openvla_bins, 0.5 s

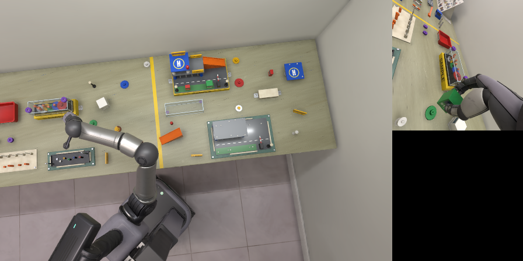R -543 -32 1184, 1 16 99, -76 -65 11, 24, tips 13 21 105, 20 57 105, 6 57 105, -8 35 48. Base. Camera 1319, 0 -16 -99

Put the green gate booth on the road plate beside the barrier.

127 128 128 128 128 128 28 128 128 128 128 128 128 128 128 128 128 129 127 115 115 120
